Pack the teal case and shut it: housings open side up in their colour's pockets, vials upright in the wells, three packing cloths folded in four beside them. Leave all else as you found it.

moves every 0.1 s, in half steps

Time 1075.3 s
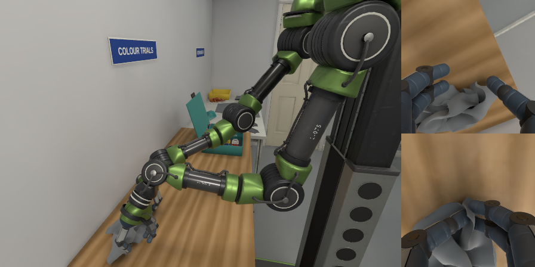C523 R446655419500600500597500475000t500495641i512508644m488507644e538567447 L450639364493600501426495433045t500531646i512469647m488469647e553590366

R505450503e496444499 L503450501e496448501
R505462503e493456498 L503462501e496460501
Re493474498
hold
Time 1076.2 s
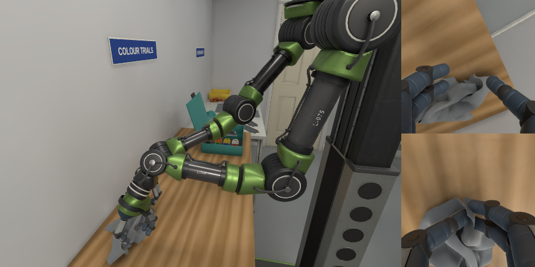C523 R446648419500600500597500475000t500495641i512508644m488507644e538559447 L450632364493600501426495433045t500531646i512469647m488469647e553583366

R503486503 L505496503501502504500t500494500i500505500m500505500
R505474503 L508494506504502505500
R505458503 L513492506507504510500i500505500m500506500
R508444504 L516490510510504512500i500501500m500501500
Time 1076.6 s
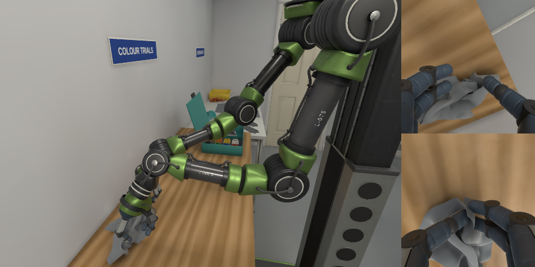C523 R446645420500600500597500475000t500495641i512508644m488507644e540561447 L451632365490599503426495433035t500526646i512474647m488474647e555583366

R510436505 L520490510512506513500t500494498i500504499m500504499
R510432505 L520490510513506515500t500499500i500503500m500502500
R508434506 L521490512513506515500t500496499i500504499m500504499
R508434506 L519490513513506515500t500493498i500505499m500506499
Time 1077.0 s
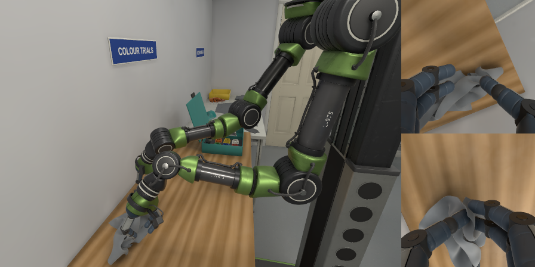C523 R448634420499600500597500475000t500495641i512508644m488507644e544565449 L454630367483598511424493435029t500523645i512477646m488477646e563584365

R509436508 L517490514513506515500t500501500i500501500m500501500
R509436508 L519490515513508515500i500499501
R509434510 L519490515513508515500i500498501m500497501
R511434509 L520490517515508514500
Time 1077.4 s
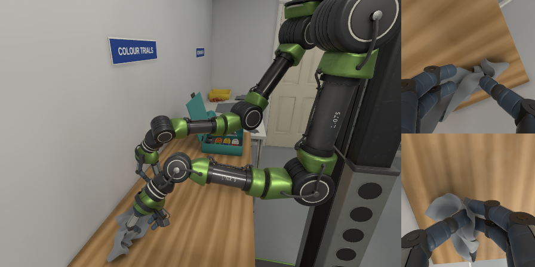C523 R449623421499600500597500475000t500495641i512508644m488507644e546567450 L456629369475595519422492438028t500523645i512478647m488478646e570585364

R511434509 L520490517516506512500m500499500
R510436512501502502500 L520490517518508511500
R511436513 L520490517518508509500
R511436513499502503500 L519490519518508509500
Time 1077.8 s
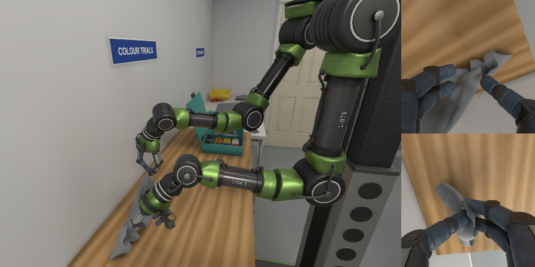C523 R450613422499600500597501474000t500495641i512508644m488507644e547568451 L459627372471591528420492441029t500524645i512477647m488477646e576585364

R512436513499502503500 L519490521518508509500
R513436515 L519490521520508510500
R514436517499502503500 L519490521520508510500
R512436517 L519490521518508511500
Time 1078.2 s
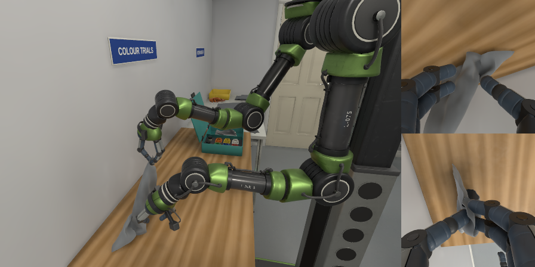C523 R452601425497600499596503473000t500495641i512508644m488507644e548569452 L462626376467585541417495444029t500524645i512477647m488477646e581585364

R514436519499502503500 L518490524518510509500
R514438519 L520492523518510509500
R514438519501502502500 L518490524519508508500
R514438519501502502500 L518492524518508509500
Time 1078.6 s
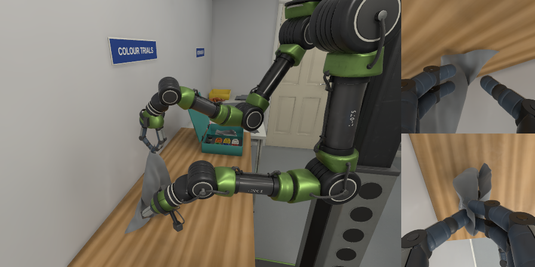C523 R454591428496600499596504472000t500495641i512508644m488507644e548569453 L465624380465578551415496448029t500524645i512477647m488477646e586584365

R514438519500504500500 L518490524517508507500
R515438520 L516488522515508508500
R515438520499504498500 L516488524514508506500
R516438522501504496500 L516488524514508506500
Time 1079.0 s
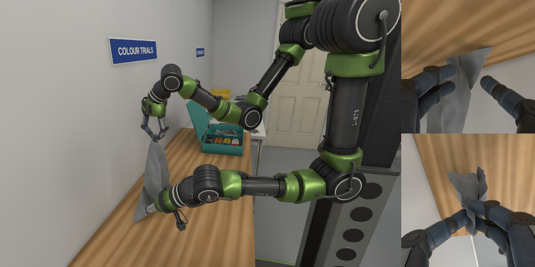C523 R455582430496600499596504471000t500495641i512508644m488507644e546567453 L467623383464572559413497451029t500524645i512477647m488477646e589584365

R517440522501504496500 L517488526514508504500
R518442524501504496500 L517490526514508504500
R519442526501504497500 L517490526512510505500
R519440526501504497500 L517490526514510504500
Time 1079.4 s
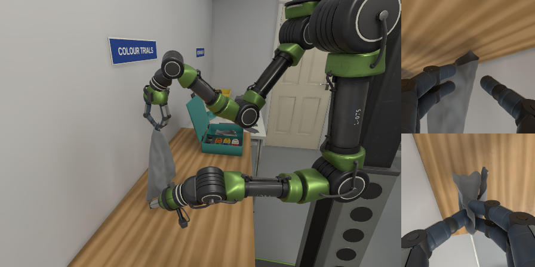C523 R458570435498600499595502468000t500495641i512508644m488507644e543565453 L470621388466566567410498456029t500524645i512477647m488477646e591584366

R521440527501504496500 L515488527514508504500
R521442527501504496500 L515488527514508504500
R518452524501504497500 L514490523512508505500
R514462519501504497500 L510492520
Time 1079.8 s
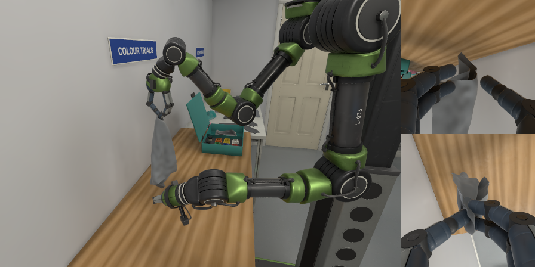C523 R461561439499600499594501466000t500495641i512508644m488507644e539563453 L472619393468559574408500461029t500524645i512477647m488477646e592583366

R510478512 L508496512505504503500
hold
hold
R503498501
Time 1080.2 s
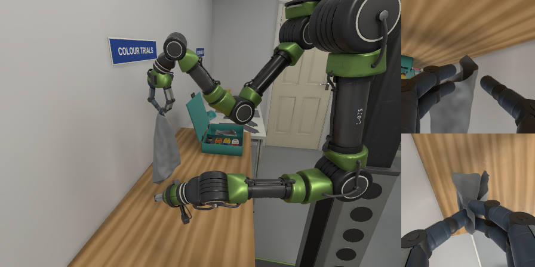C523 R462558440500600500594500465000t500495641i512508644m488507644e538562453 L473618394469557576407500462029t500524645i512477647m488477646e593583366

hold
hold
hold
hold
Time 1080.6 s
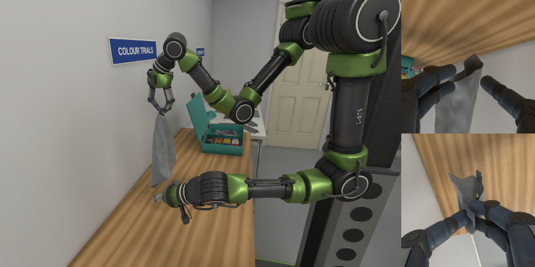C523 R462558440500600500594500465000t500495641i512508644m488507644e538562453 L473619394469557576407500462029t500524645i512477647m488477646e593583366

hold
hold
hold
hold
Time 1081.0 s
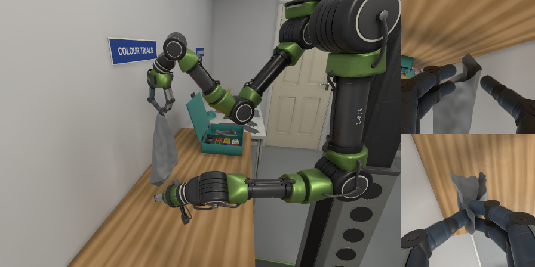C523 R462558440500600500594500465000t500495641i512508644m488507644e538562453 L473619394469557576407500462029t500524645i512477647m488477646e593583366

hold
hold
hold
hold
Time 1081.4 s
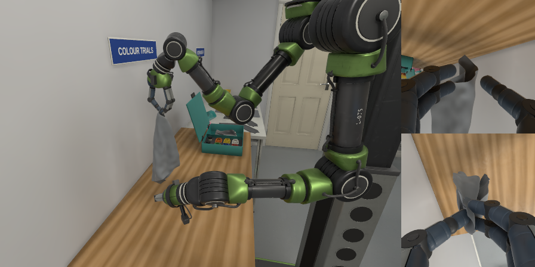C523 R462558440500600500594500465000t500495641i512508644m488507644e538562453 L473619394469557576407500462029t500524645i512477647m488477646e593583366

hold
hold
hold
hold
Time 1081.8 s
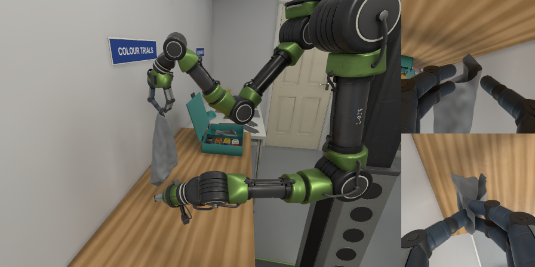C523 R462558440500600500594500465000t500495641i512508644m488507644e538562453 L473619394469557576407500462029t500524645i512477647m488477646e593583366

hold
hold
hold
hold
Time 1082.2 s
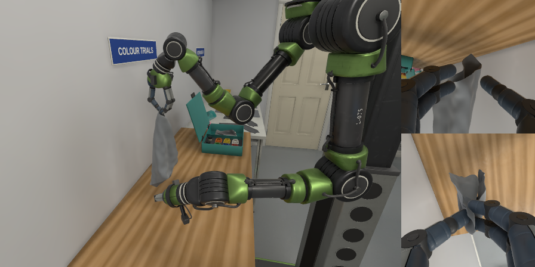C523 R462558440500600500594500465000t500495641i512508644m488507644e538562453 L473619394469557576407500462029t500524645i512477647m488477646e593583366

hold
hold
hold
hold
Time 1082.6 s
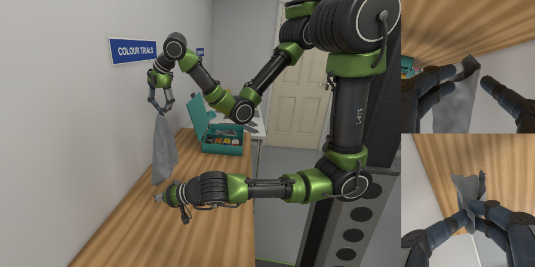C523 R462558440500600500594500465000t500495641i512508644m488507644e538562453 L473619394469557576407500462029t500524645i512477647m488477646e593583366

hold
hold
hold
hold
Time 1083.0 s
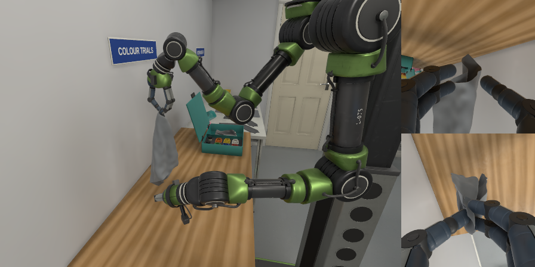C523 R462558440500600500594500465000t500495641i512508644m488507644e538562453 L473619394469557576407500462029t500524645i512477647m488477646e593583366

hold
hold
hold
hold
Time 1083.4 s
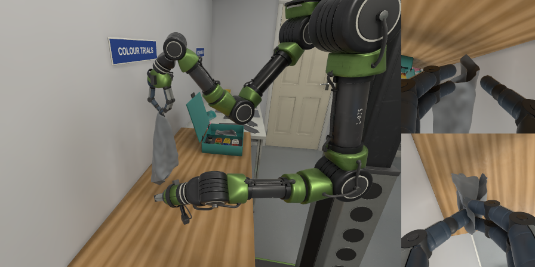C523 R462558440500600500594500465000t500495641i512508644m488507644e538562453 L473619394469557576407500462029t500524645i512477647m488477646e593583366

hold
hold
hold
hold
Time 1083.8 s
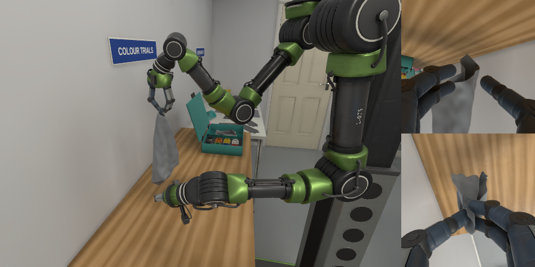C523 R462558440500600500594500465000t500495641i512508644m488507644e538562453 L473619394469557576407500462029t500524645i512477647m488477646e593583366

hold
hold
hold
hold
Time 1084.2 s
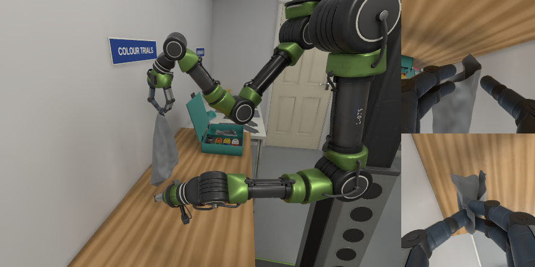C523 R462558440500600500594500465000t500495641i512508644m488507644e538562453 L473619394469557576407500462029t500524645i512477647m488477646e593583366

hold
hold
hold
R503498503 L503498503
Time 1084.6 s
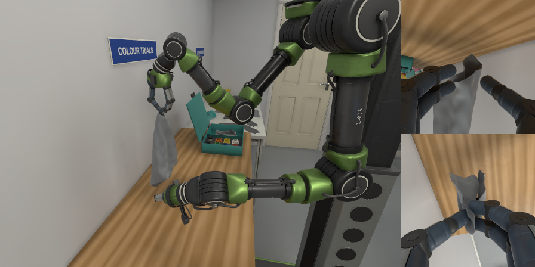C523 R462558440500600500594500465000t500495641i512508644m488507644e538562453 L473619394469557576407500462029t500524645i512477647m488477646e593583366

R503500510501504502500 L506498511500498500500
R502500520499508503500 L509500522500496500500
R500502534499516504500 L514500538500492500500
R499502544497522505500 L518502549500490500500
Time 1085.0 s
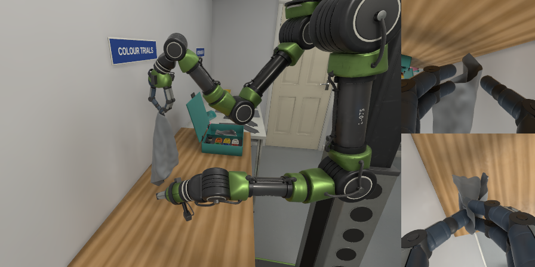C523 R462558443499600500592501461000t500495641i512508644m488507644e538562454 L473619397467558575408500460029t500524645i512477647m488477646e594583365

R501502550498526507500 L520502557500490500500
R502502552498526507500 L523502558500490500500
R501504550498526507500 L523502558500490500500
R501504550500526506500 L520502557500490500500
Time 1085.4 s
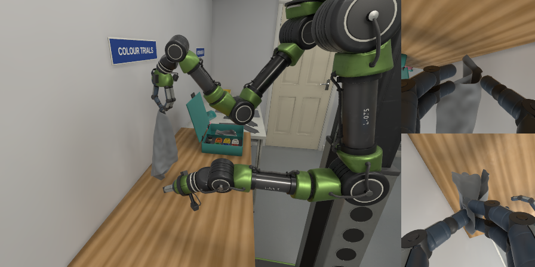C523 R461559451495600499585504447000t500495641i512508644m488507644e539564457 L477619406463558573411500454029t500524645i512477647m488477646e598582360

R501504548500526506500 L518502557502490499500
R501502548500526506500 L520502557502490499500
R500502546498526507500 L520502555501490502500
R502502546498526507500 L518502555501488502500
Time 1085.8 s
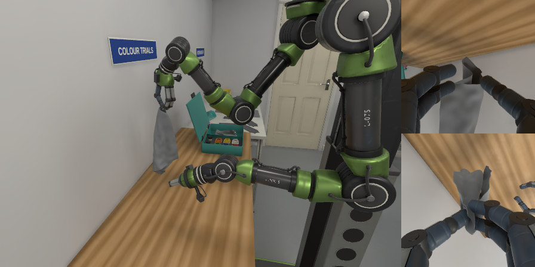C523 R461560460491600499574507433000t500495641i512508644m488507644e540565460 L480620417458558570414500449029t500524645i512477647m488477646e598581355

R501504544498526507500 L517502553500488500500
R503504541498526507500 L515502554502488499500
R503502541498526507500 L514502552500490500500
R503502541498526507500 L514504550500490500500
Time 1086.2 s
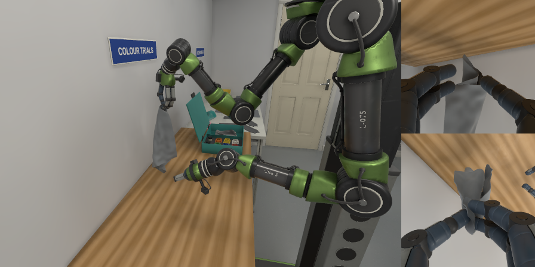C523 R461561468486599500563508423000t500495641i512508644m488507644e541566463 L482621426453558567418500443029t500524645i512477647m488477646e595582351

R502502539498526507500 L514504550500492500500
R504502539496526508500 L514502550501492502500
R504502539497526509500 L514502550501492502500
R503502537495524510500 L515504548500492500500
